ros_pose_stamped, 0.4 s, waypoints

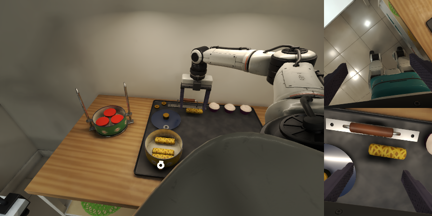R 368 -639 70, -1 1 -100, -87 -49 0, 99. L 333 68 469, 0 0 -100, 0 -100 0, 128. Base. Head -53 39. Camera 122 -68 556, 47 -62 -63, -79 -61 0
right_pose: {position: {x: 0.3677, y: -0.6395, z: 0.0703}, orientation: {x: -0.864, y: 0.503, z: 0.007, w: 0.004}}
right_gripper: {position: 0.0991}
left_pose: {position: {x: 0.3328, y: 0.0684, z: 0.4694}, orientation: {x: 1.000, y: 0.000, z: 0.001, w: 0.000}}
left_gripper: {position: 0.1280}
base: {forward: 0.0000, left: 0.0000, turn_left: 0.000}
head: {pan: -0.918, tilt: 0.684}

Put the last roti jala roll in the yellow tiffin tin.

right_pose: {position: {x: 0.3713, y: -0.6792, z: 0.0634}, orientation: {x: -0.864, y: 0.503, z: 0.003, w: 0.000}}
left_pose: {position: {x: 0.3328, y: 0.0685, z: 0.4693}, orientation: {x: 1.000, y: 0.000, z: 0.000, w: 0.000}}
